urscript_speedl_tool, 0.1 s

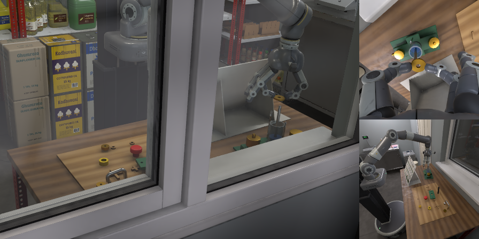R 363 609 1500, -4 100 0, -100 -4 2, 29, tips 0 -29 158, 30 101 173, 0 23 160, -30 100 173. Base. Camera 1641, 2 43 90, 100 -6 0

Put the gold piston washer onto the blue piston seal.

speedl(in_tool([-0.008, -0.013, 0.055, 0.00, 0.00, 0.00]), a=5)
rq_move(232)
set_thumb([0.000, 0.000, 0.000])
set_index([0.000, 0.000, 0.000])
set_middle([0.000, 0.000, 0.000])
set_ring([0.000, 0.000, 0.000])
set_base([0.000, 0.000, 0.00])
